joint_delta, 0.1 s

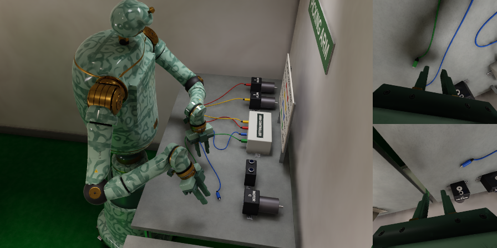R joints 2 42 -9 130 54 -102 70, 421 -327 928, 54 -8 -84, 13 99 -2, 30. L joints 50 7 -75 102 77 -120 66, 371 -46 891, 19 -10 -98, 83 55 10, 30. Torso joints 380. Base. Camera 522 -1164 1932, -15 77 -62, 98 19 -1

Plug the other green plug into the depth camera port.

R501500500502501497502500 L531382478329567501416500
